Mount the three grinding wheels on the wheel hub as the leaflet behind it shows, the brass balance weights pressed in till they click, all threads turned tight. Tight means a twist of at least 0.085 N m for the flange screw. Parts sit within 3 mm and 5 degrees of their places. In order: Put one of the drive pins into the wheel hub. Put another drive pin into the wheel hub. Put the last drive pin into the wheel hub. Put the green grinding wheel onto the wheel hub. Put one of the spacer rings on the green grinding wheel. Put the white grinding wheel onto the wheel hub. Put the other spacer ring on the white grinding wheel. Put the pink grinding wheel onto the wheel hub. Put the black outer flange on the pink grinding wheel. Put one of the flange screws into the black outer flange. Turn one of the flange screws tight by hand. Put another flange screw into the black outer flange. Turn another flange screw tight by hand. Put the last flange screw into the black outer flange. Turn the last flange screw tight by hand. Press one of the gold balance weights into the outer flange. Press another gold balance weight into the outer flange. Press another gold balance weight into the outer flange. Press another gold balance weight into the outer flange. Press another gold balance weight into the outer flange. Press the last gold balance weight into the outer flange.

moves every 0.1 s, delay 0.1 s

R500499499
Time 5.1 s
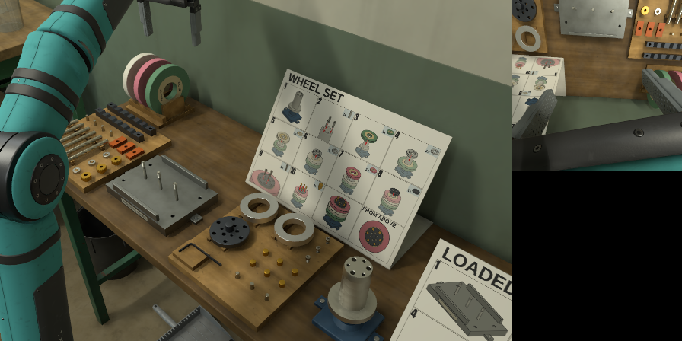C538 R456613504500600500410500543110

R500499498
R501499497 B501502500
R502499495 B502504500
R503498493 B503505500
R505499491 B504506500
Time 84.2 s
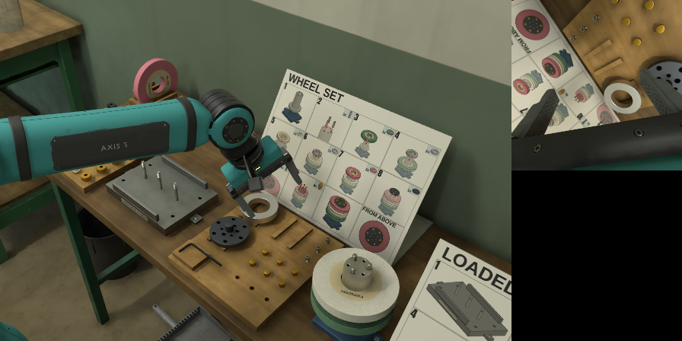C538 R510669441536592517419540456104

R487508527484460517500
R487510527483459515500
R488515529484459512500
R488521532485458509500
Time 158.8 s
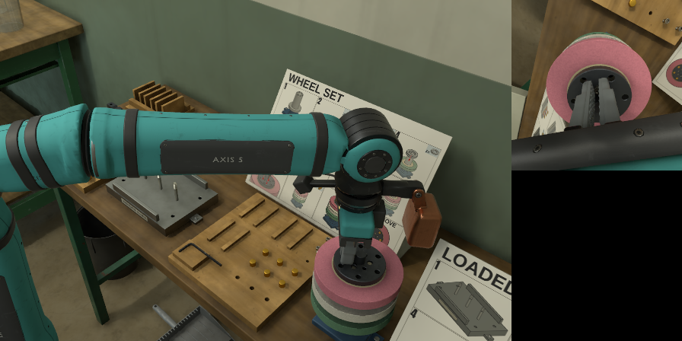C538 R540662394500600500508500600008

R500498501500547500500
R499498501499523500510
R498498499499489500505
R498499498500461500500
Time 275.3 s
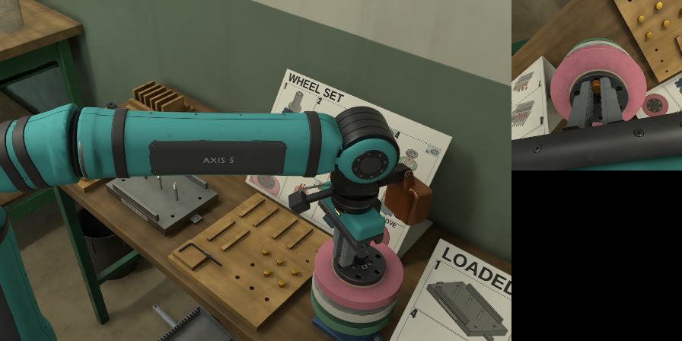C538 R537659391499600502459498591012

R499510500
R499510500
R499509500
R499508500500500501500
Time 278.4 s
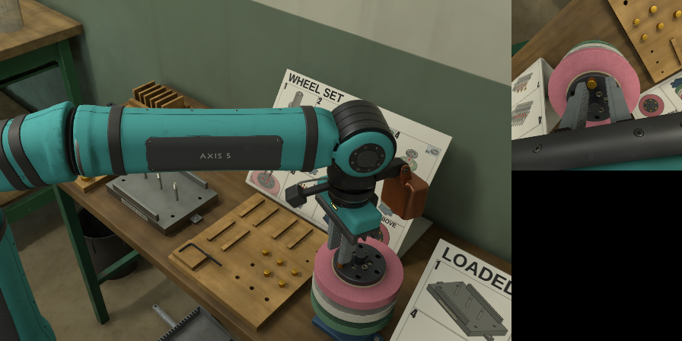C538 R535656393499600501459498591024

R452506541500500499500
R448517545
R451530543
R456542538500500500500
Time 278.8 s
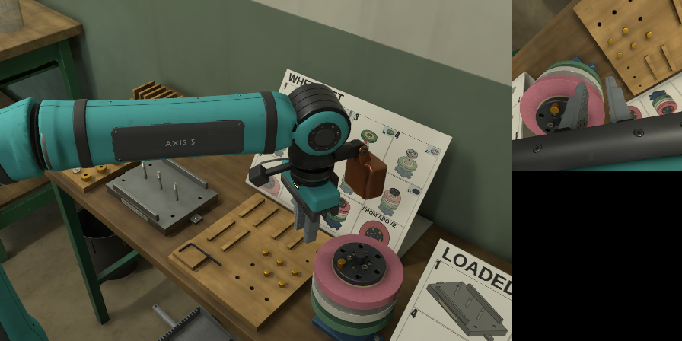C538 R520658406500600501459499591024

R464553531
R471561524500500500500
R479565517
R486566511500500499500
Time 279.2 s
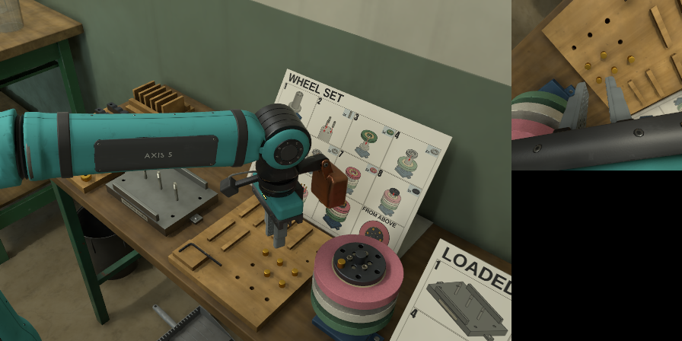C538 R509675416500600500458500591024

R492557505
R496544502
R498527500
R499514500
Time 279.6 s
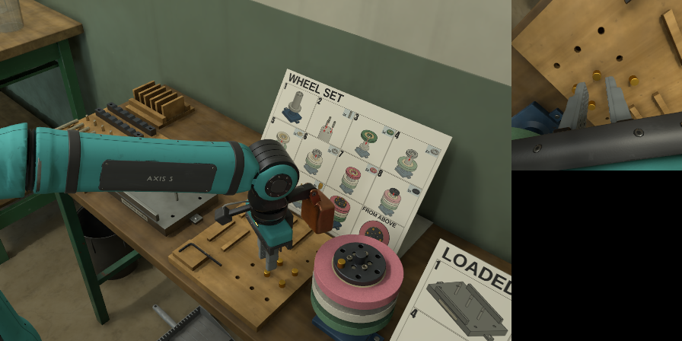C538 R507693418500600500459500591024

hold
hold
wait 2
R498503499
R498508499
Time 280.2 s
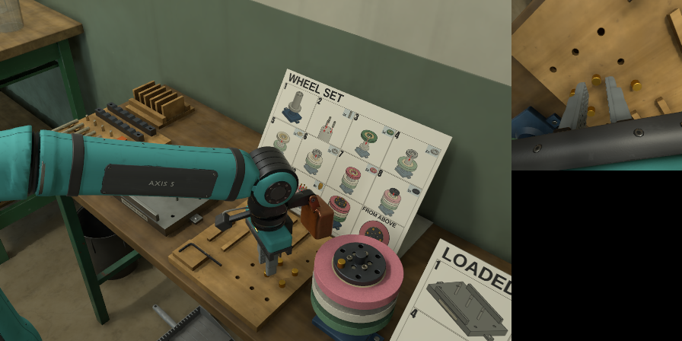C538 R507696418500600500459500591024

R498511499
R499512500
R499508500
hold
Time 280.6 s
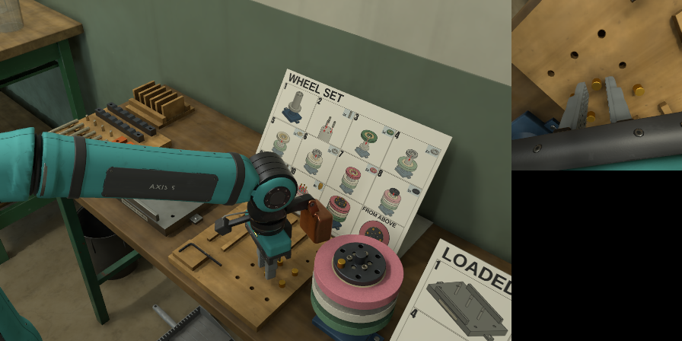C538 R506699418500600500459500591024

hold
hold
R499499499500500500476
hold
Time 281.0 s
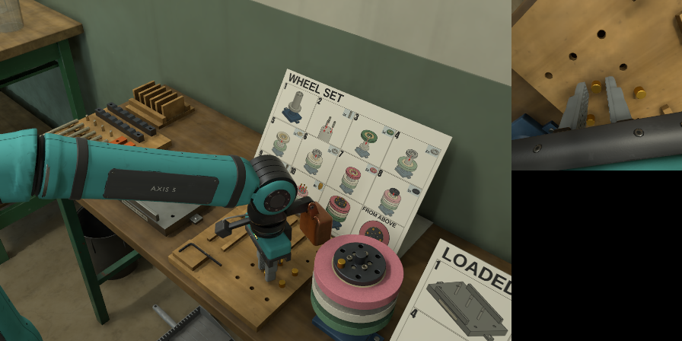C538 R507700418500600500459500591024

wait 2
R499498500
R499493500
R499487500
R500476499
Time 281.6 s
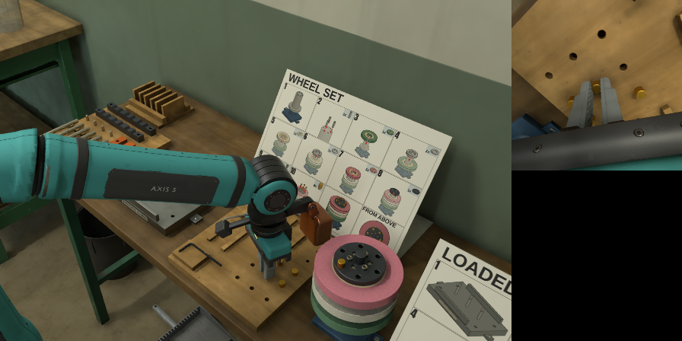C538 R507700418500600500459500591012

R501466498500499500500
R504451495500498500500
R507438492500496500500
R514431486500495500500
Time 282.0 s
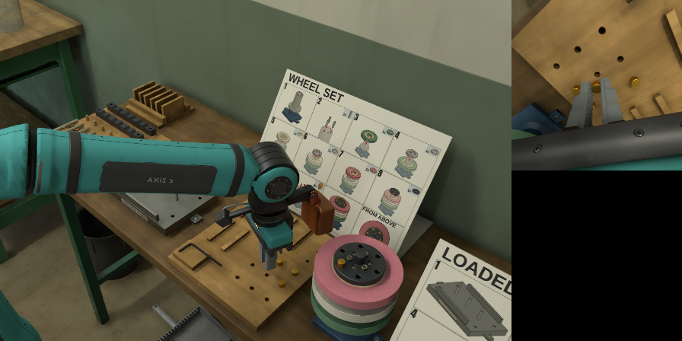C538 R507691417500600500458500591012

R521430479500494500500
R530436471500493500500
R538443464500493500500
R545455457499492500500
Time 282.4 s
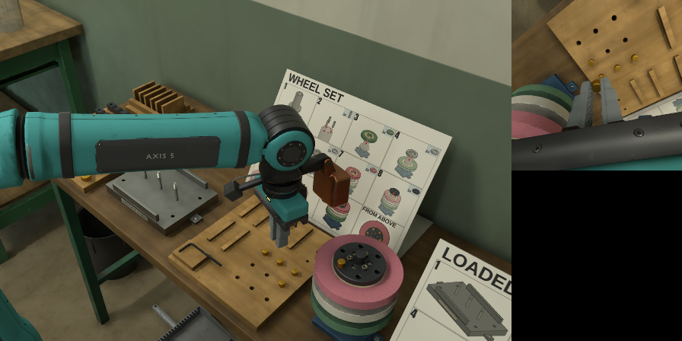C538 R513669412500600500452500588011

R550465452499493500500
R554475449499493500500
R554483448499494500500
R548491454499495500500
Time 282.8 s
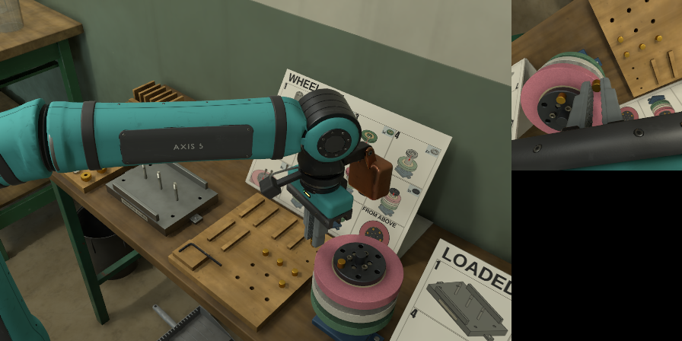C538 R528657398500600500445500584011

R538497462
R523503476
R511508487
R503508496
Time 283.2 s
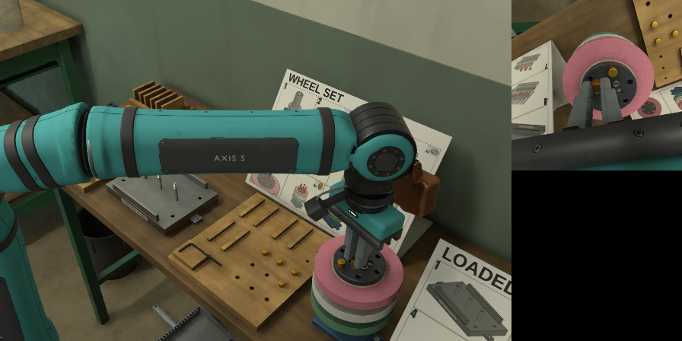C538 R542655385500600500442500581011

hold
hold
hold
hold
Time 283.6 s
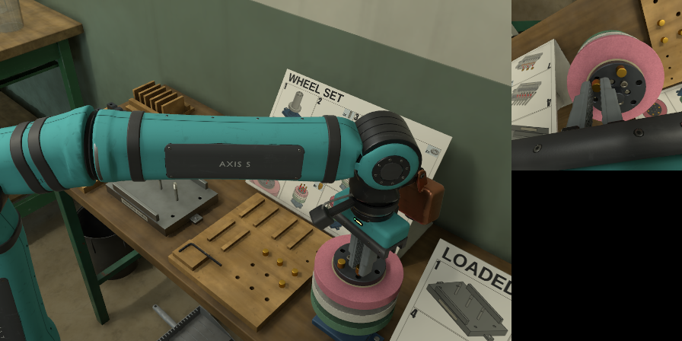C538 R543657385500600500442500581011

R499501500500500499500
R500503500499500498500
R500505500
R500506500
R499508500499500499500
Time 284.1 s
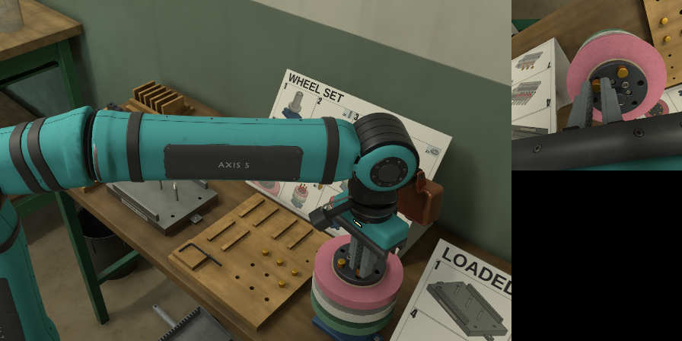C538 R543659385501600499442502581011

R499510500
R499513500
R500513499
R500510499
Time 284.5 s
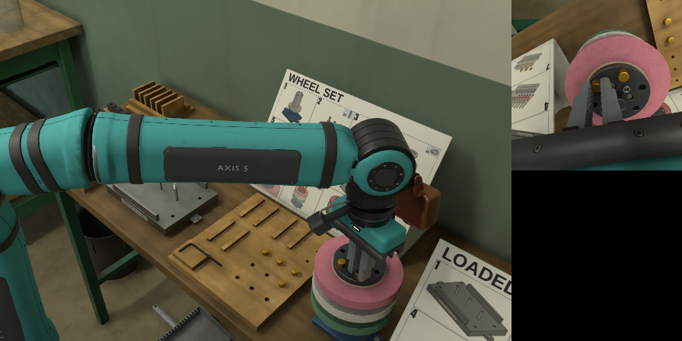C538 R543661385502600498442503581012

hold
R500505499
R500501499
R500499499
R500498499
